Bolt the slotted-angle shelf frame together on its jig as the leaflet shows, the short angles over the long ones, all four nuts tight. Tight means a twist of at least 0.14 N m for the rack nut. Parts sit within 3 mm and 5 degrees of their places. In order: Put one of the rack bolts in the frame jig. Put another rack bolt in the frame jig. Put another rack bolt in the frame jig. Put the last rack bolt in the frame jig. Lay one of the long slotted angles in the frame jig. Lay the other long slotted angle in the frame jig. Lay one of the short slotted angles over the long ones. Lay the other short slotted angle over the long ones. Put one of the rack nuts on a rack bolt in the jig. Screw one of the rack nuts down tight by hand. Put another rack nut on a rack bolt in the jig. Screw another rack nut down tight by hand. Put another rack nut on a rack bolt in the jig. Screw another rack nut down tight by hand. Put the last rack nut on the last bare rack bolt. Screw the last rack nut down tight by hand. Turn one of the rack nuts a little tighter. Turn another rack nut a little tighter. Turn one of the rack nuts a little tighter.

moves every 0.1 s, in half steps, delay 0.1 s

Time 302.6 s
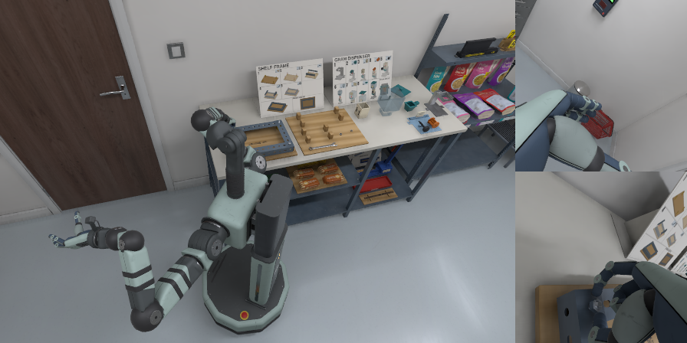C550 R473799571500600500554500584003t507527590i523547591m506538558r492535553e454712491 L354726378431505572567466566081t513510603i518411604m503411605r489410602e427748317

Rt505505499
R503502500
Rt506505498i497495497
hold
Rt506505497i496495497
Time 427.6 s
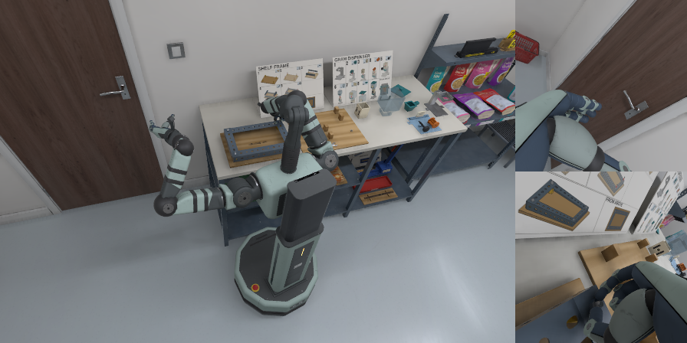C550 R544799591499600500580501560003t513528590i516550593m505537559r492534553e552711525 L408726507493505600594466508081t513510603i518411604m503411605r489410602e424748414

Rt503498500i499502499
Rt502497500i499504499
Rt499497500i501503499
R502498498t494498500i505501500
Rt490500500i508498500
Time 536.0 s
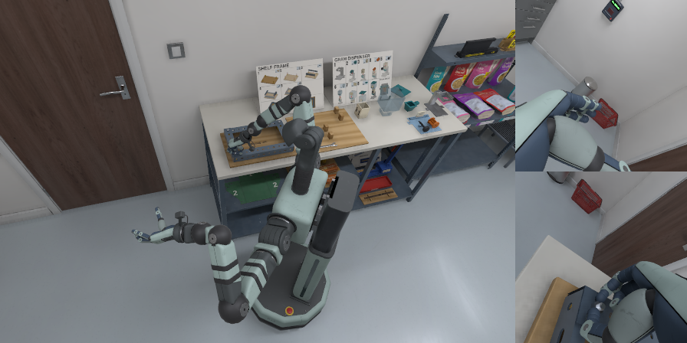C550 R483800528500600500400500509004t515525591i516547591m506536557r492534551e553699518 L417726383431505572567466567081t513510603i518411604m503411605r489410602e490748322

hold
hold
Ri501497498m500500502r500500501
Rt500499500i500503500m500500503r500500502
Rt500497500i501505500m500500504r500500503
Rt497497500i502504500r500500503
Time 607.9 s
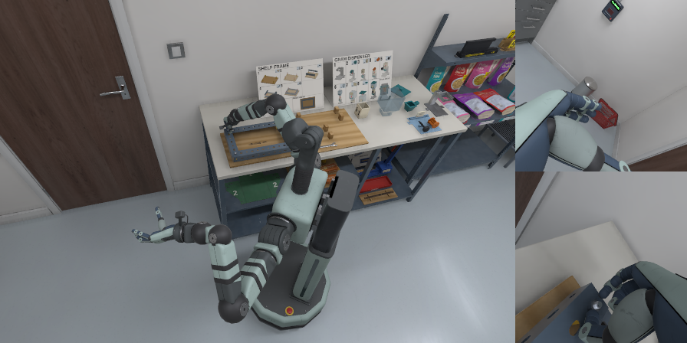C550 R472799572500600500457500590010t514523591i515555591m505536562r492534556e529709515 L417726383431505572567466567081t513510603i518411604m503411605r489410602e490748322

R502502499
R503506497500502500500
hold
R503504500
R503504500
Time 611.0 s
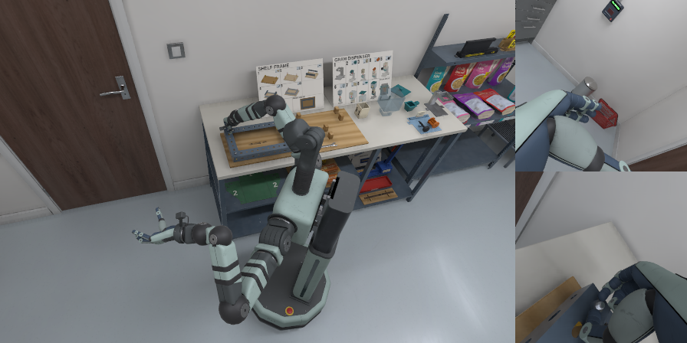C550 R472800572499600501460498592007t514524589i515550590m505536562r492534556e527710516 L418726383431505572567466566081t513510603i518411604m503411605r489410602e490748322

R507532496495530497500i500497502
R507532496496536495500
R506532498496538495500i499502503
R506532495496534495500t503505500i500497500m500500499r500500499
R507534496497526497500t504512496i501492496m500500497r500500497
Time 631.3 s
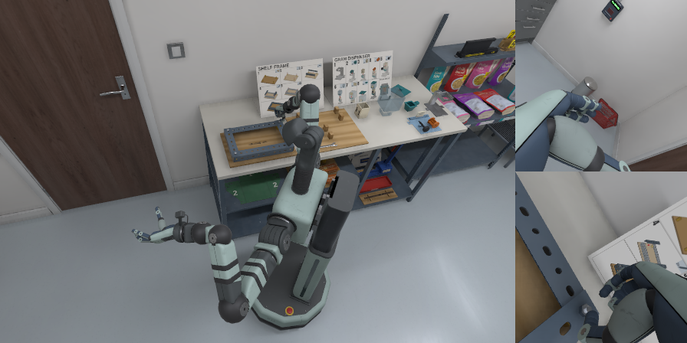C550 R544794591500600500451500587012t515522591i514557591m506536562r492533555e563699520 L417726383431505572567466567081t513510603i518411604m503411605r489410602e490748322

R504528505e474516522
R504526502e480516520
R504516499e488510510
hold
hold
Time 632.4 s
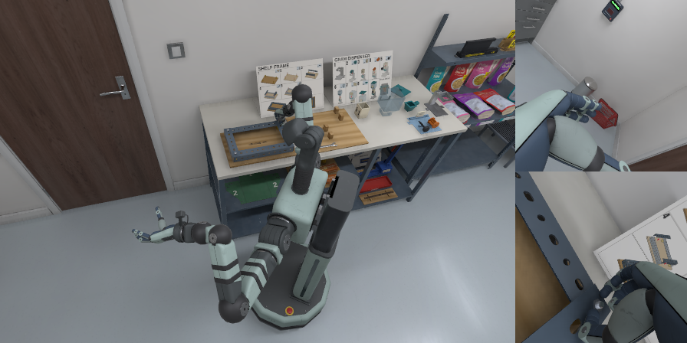C550 R544800592500600500450500587010t515524590i514556591m506536562r492533555e556702524 L417726383431505572567466567081t513510603i518411604m503411605r489410602e490748322

Rt500499500i500500501m499500500r500500501e484508503
Rr500500501
R501502502i499503502
hold
Rt499499501i499503502
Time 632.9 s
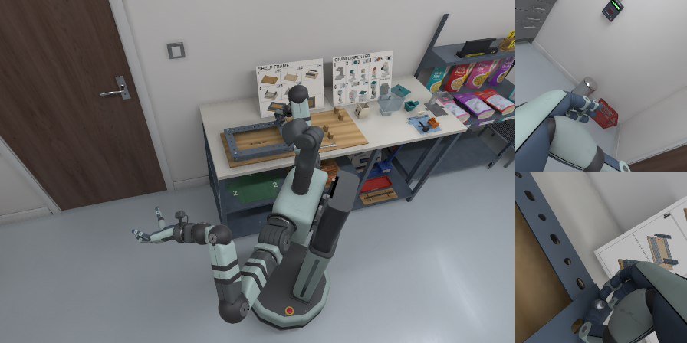C550 R544800592500600501450499587009t515523590i515554591m505536562r492534556e553703525 L417726383431505572566466567081t513510603i518411604m503411605r489410602e490748322

Ri499504502
hold
R504506499499500498500i499504502e483506504
Rt500499501e475510505
R503508500
Ri499504502
hold
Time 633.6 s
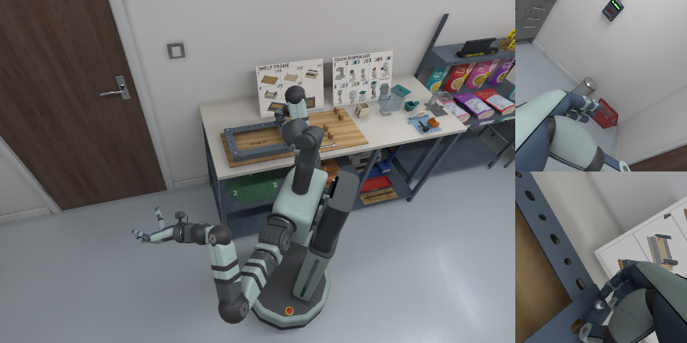C550 R544800592500600501450499586010t514523591i515555591m505536562r492534556e550704525 L417726383431505572566466566081t513510603i518411604m503411605r489410602e490748322

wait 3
R503514500t501499501
R503518500i499504503
R503520500
R503522500
hold
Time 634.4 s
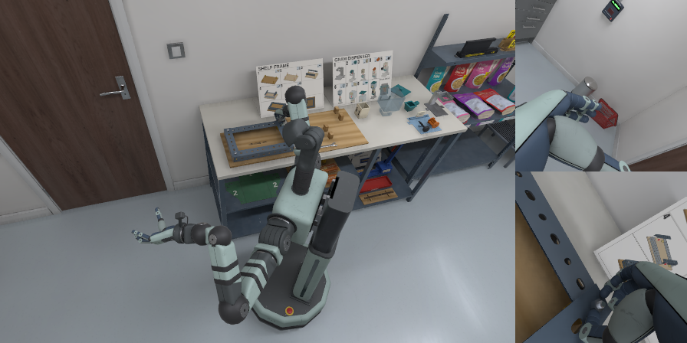C550 R544800592500600501450499586010t514523590i515555591m505536562r492534556e550705525 L417726383431505572567466566081t513510603i518411604m503411605r489410602e490748322

hold
R503524500496502498500t501503501i500499502
R504528499494504500500t500504500i500496501
R504528499494504500500
R504530499494504500500t500502501
R504530499496504498500t500498501i500497502
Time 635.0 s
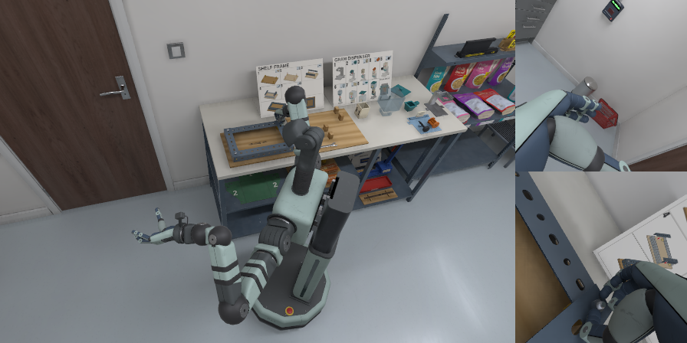C550 R544801592499600501451499587008t514525589i515553590m505536562r492534556e550705526 L417726383431505572566466566081t513510603i518411604m503411605r489410602e490748322

R506532498496504498500
R506532498495504497500i500497502
hold
hold
R506534495
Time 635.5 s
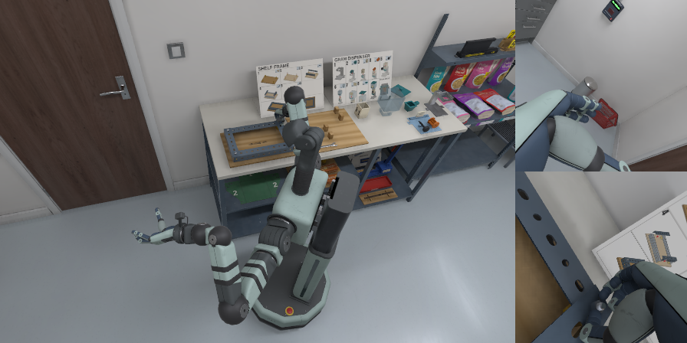C550 R544801592500600501453499589007t513523589i515551589m505536562r492534556e549705525 L417726383431505572566466566081t513510603i518411604m503411605r489410602e490748322

R506534495494506500500
R506532495494512500500t501498502i500498503
R507532496495522497500
R506534495495532497500
R506534495496536498500i499499503
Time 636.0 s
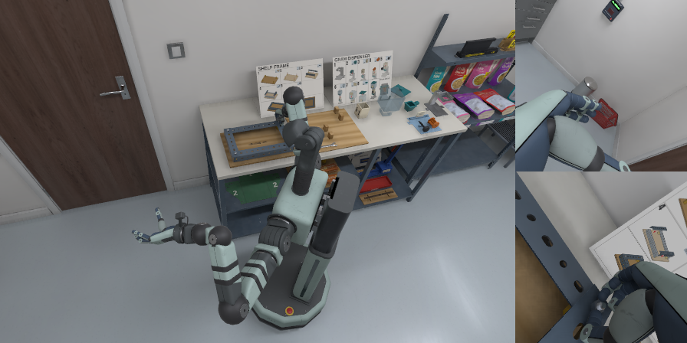C550 R544801592499600500461499592006t513523588i516548589m505536562r492534556e547705524 L417726383431505572567466566081t513510603i518411604m503411605r489410602e490748322

R506532495496538498500i499501503
R506532495496536498500t503504501i500499501m501500500r500500499
R506534495496528498500t504511498i501493498m501500498r500500497
R506534495496520498500t506516496i502488495m500500497
Rt506514495m500500497
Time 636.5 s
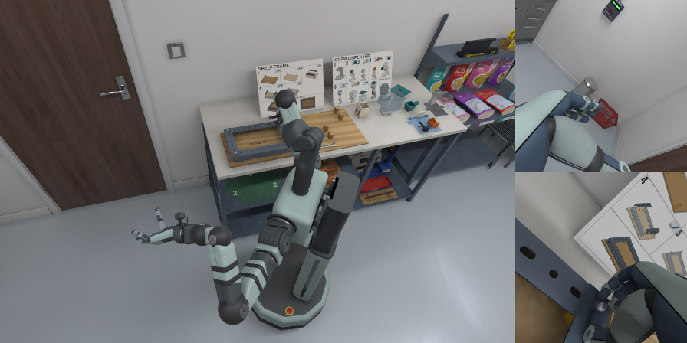C550 R544801592500600501489499599005t510525588i516548588m505536561r492534555e538706520 L417726382431505572566466566081t513510603i518411604m503411605r489410602e490748323

Ri502487494m500500497r500500498
Rm500500497r500500498
hold
R507534499494504500500m500500497r500500498
R507534499494508500500
R507534499496514498500
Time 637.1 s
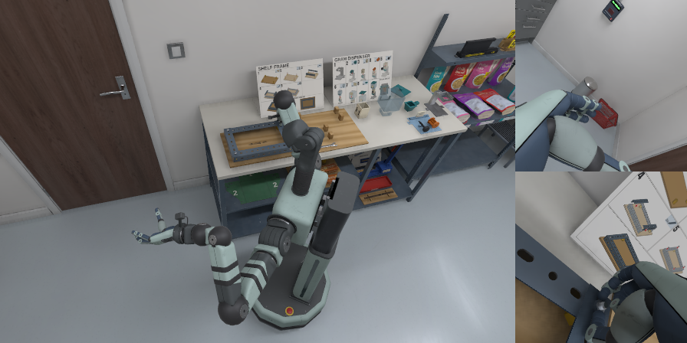C550 R544801592500600500493500600004t509526589i516549589m505536556r492534551e537706519 L417726382431505572566466566081t513510603i518411604m503411605r489410602e490748323

R507534499496518498500m500501498r500501498
R507534499496518498500
R507534499496516498500
R507532499494512500500
Rm500501499r500501499
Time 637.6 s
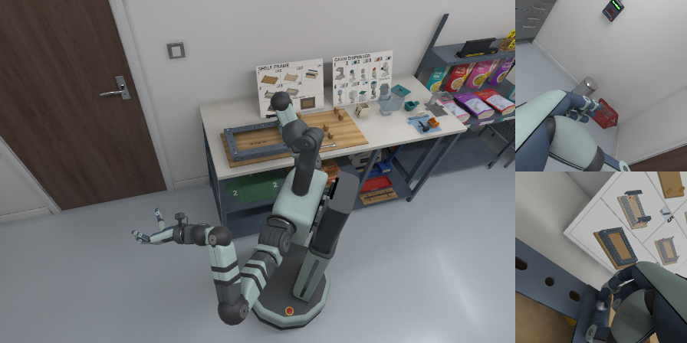C550 R544801592500600500506500600004t509526589i516549589m505537553r492535548e534707517 L417726382431505572566466566081t513510603i518411604m503411605r489410602e490748323

hold
hold
Rt511507498i501492497
hold
hold
hold
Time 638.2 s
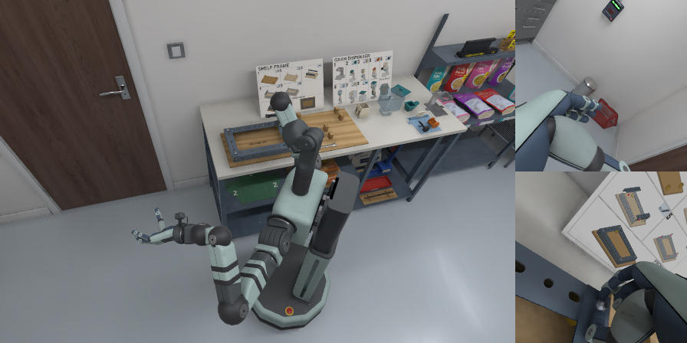C550 R544801592500600500507500600005t509526589i516549589m505538552r492536547e534707517 L417726382431505572567466566081t513510603i518411604m503411605r489410602e490748323

Rt511507498
Rt510504499i501494498
hold
R504532499497502500500
hold
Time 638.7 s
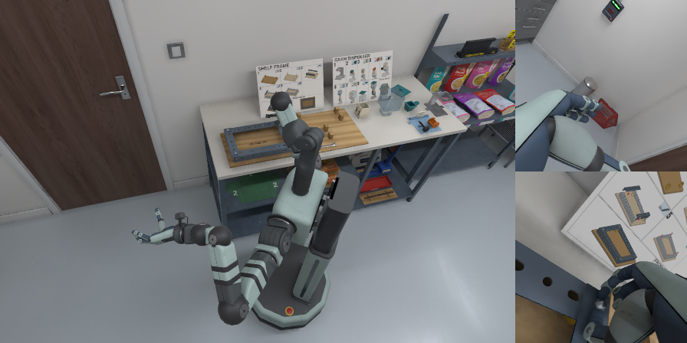C550 R545801591500600500507500600005t512526588i517549588m505538552r492536547e534707518 L417726382431505572567466566081t513510603i518411604m503411605r489410602e490748323

Rt511504499
Rt510502500
hold
Rt510502499
R500532500497504500500
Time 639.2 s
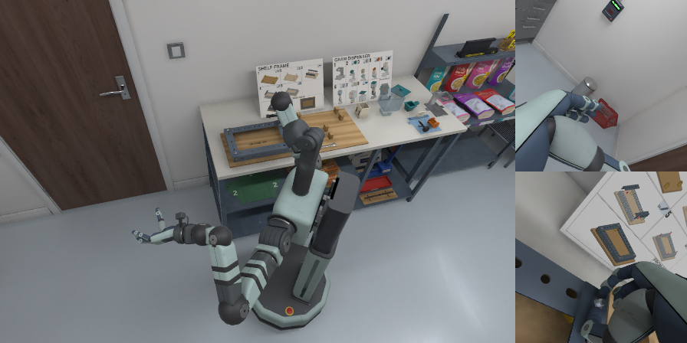C550 R545801591500600500507500600005t514526588i517549588m505538552r492536547e534707518 L418726382431505572567466566081t513510603i518411604m503411605r489410602e490748323

R500534500497508500500
R497534500497512500500t510501500
R497532500496512498500
R497534500496510498500
R496534501497508500500
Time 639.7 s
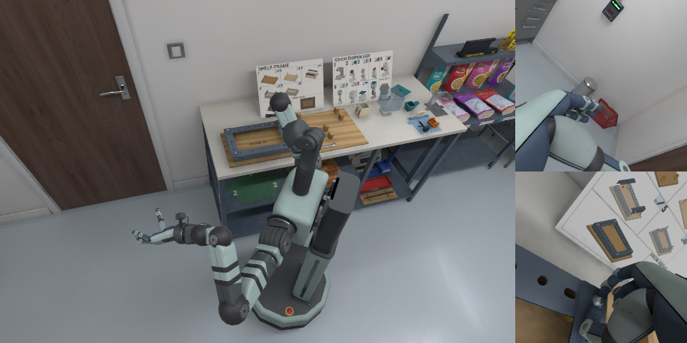C550 R546801591501600500513500599005t516526588i517549588m505538552r492536547e533707517 L418726382431505572567466566081t513510603i518411604m503411605r489410602e490748323

hold
R496534501496504501500
hold
hold
R493534501497498500500
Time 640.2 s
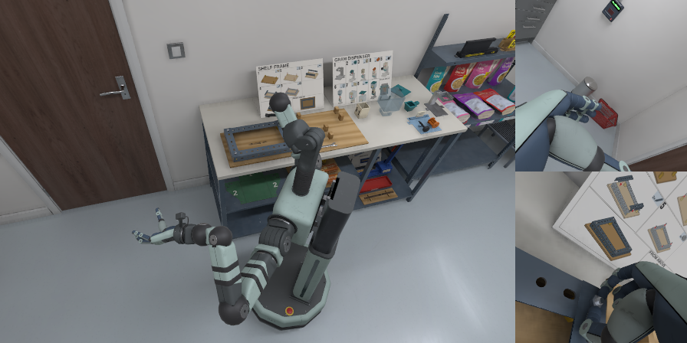C550 R546801591500600500516500599005t516526588i517549588m505538552r492536547e532707517 L418726382431504572567466566081t513510603i518411604m503411605r489410602e490748323

R491532502497490500500
R490534501497482500500
R490534501497480500500
R490534501496484501500
R490532501496492501500
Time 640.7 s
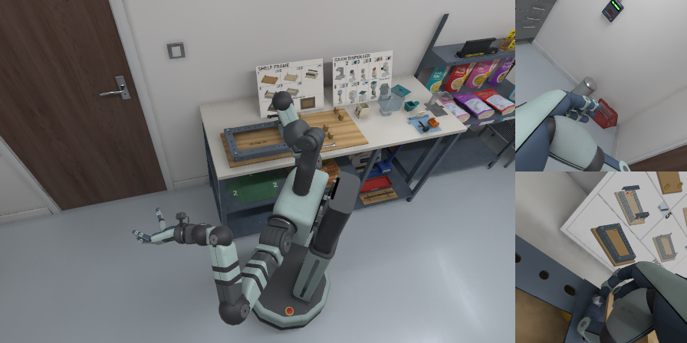C550 R546801591500600500503500600005t518526588i517549588m505538552r492536547e535706518 L418726382431504572567466566081t513510603i518411604m503411605r489410602e490748323

hold
hold
R493512504t500501500i500497499
R490518501t500499500i500499500
R487516500i500501500
R489512499
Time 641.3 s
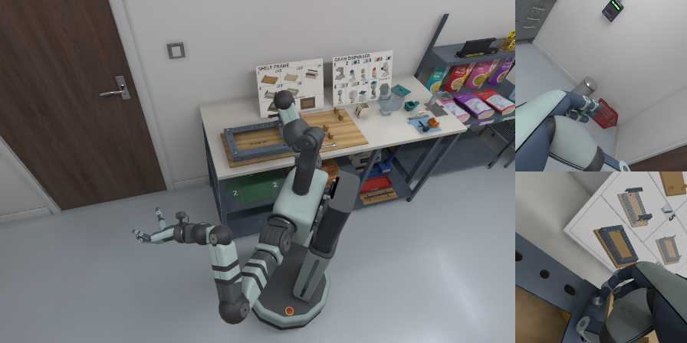C550 R546801592500600499501501600006t518525588i517549588m505538552r492536547e536706518 L418726383431505572567466567081t513510603i518411604m503411605r489410602e490748323

R492508499t502499501
R497506500i500501501
hold
R502504499i500502501
R502502499t502499501
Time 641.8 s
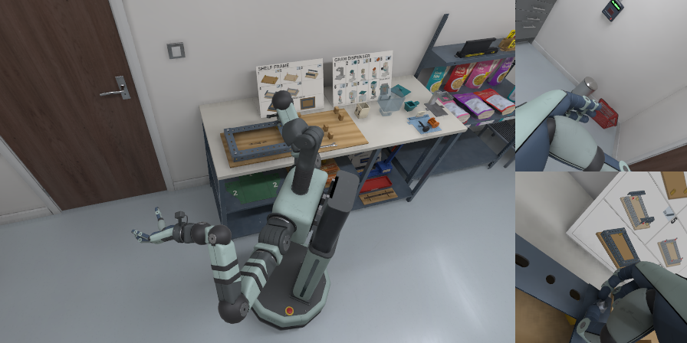C550 R544801592500600499501501600006t518525588i517550588m505538552r492536547e536705517 L417726383431505572566466567081t513510603i518411604m503411605r489410602e490748322

Rt502498501
hold
Ri500501501
hold
Ri500501501
R503502500
R503500500t500499500
R503498500500498500500
R504496499502492499500t499500500
R504494499502482499500t498501500m500499502r500500501
